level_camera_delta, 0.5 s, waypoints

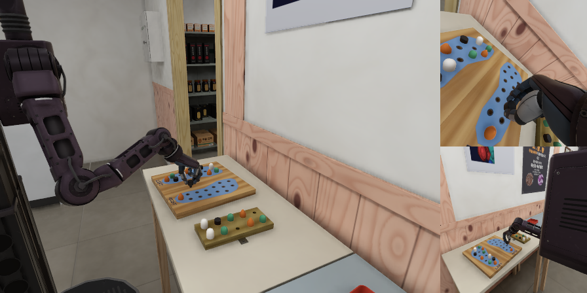R -113 407 790, 0 100 0, 92 0 38, 14, tips 12 26 104, 20 51 106, 5 53 105, -8 36 47, -18 35 42. Camera 491, -1 33 94, 100 2 0

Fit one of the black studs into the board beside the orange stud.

R486502508500501500486t501517494i499491497m500491496r500500500l500500500
